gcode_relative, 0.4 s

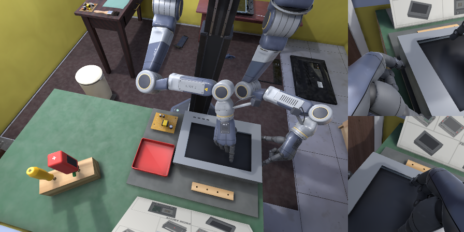R 465 148 923, 0 37 -93, 100 0 0, 68, tips 13 -8 124, 15 106 124, 6 44 74, -10 40 66, -22 39 59. L 443 284 889, 0 -58 -81, -100 0 0, 71, tips 24 12 123, 21 -105 124, 6 -44 74, -10 -40 66, -21 -39 60. Base. Camera 768 -24 1576, -50 -11 -86, -23 97 1

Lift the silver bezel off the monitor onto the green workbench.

T1 G91 G1 X-4.6 Y-77.2 Z11.7 A-4.0 B-0.2 C-0.1 S71.9
T1 M100 (thumb) 2.4 -5.2 -1.0
T2 G91 G1 X2.7 Y3.6 Z10.5 A8.1 B-0.1 C0.0 S71.4
T2 M100 (thumb) -9.7 1.1 -0.4
T2 M100 (index) -5.6 -0.4 -0.8
